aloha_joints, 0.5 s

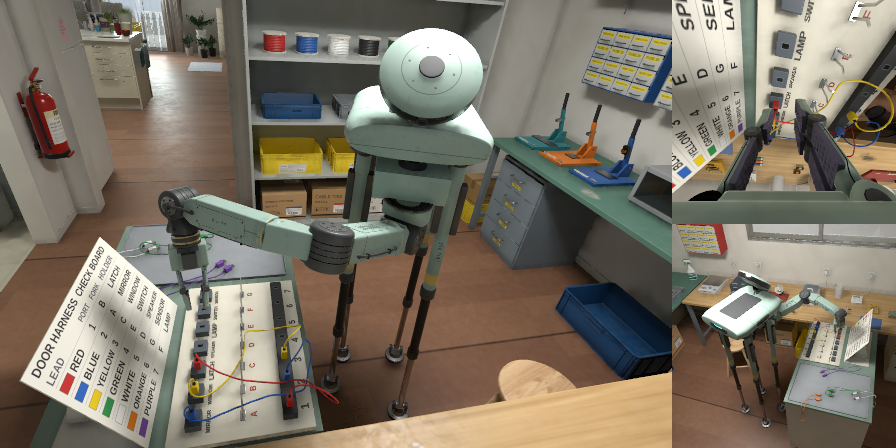R joints 25 110 93 82 82 104 45, 514 -490 176, 27 16 -95, -50 87 0, 27. Torso joints 614. Base. Camera 1159 -107 861, -84 -8 -54, -13 99 7
[0.440, 1.924, 1.616, 1.428, 1.439, 1.813, 0.789, 0.23, 0.614, 0.000, 0.000, 0.000]

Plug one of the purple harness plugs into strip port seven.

[0.443, 1.924, 1.618, 1.426, 1.440, 1.814, 0.787, 0.23, 0.614, -0.091, -0.033, -0.003]
